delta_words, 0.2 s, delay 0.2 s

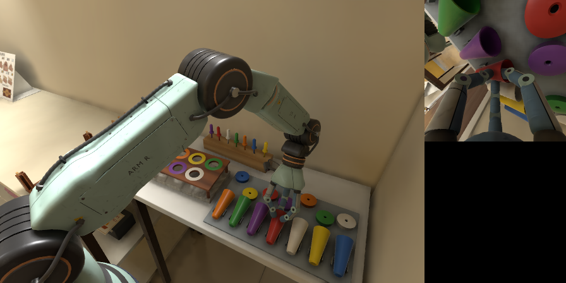R 161 597 437, -25 87 -43, 97 25 -6, 12, tips 0 -12 147, 11 6 147, -15 9 147. Base. Camera 644, -3 60 80, 100 5 0

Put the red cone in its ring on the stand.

R left 3 up 24 near 5 tipaway 0 close 12t500512495i488491491m515492493 B500500500
